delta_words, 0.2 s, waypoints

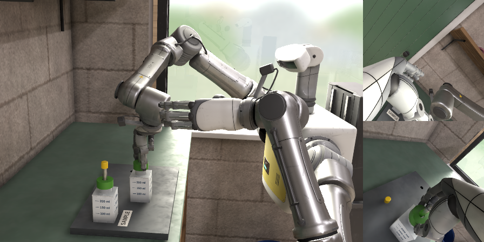R -103 470 1120, 0 100 -1, -24 1 97, 35, tips 14 24 134, 26 76 135, 7 74 135, -11 46 60. L 24 227 887, -42 14 90, 90 -9 44, 104, tips 9 10 133, 25 -112 135, 7 -113 135, -11 -113 131. Camera 1466, 1 29 96, 100 -3 0

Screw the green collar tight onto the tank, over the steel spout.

R down 1 near 1 cw 27 close 15t505542483i497477493m499480492r500499501 L right 0 tipaway 0
